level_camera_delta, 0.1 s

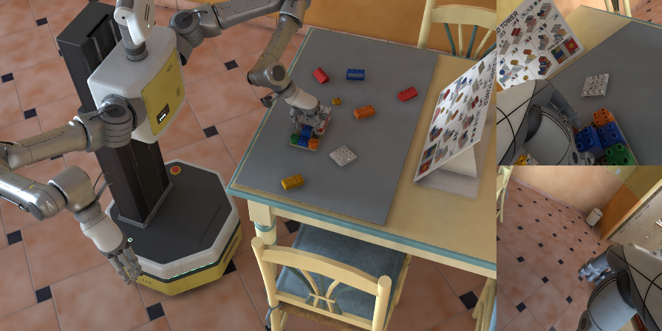R -406 1323 793, 0 100 0, 64 0 -77, 104, tips 9 -10 133, 25 112 135, 7 113 135, -11 113 131. L 83 1545 1396, 4 100 0, -96 4 28, 22, tips 14 -24 134, 17 -77 135, 7 -47 75, -11 -45 66. Base. Camera 1608, -6 78 63, 100 7 0

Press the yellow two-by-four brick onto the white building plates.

R500500500 L500475499500500500499t500499500i500499500m499500505r500501505 B500500500
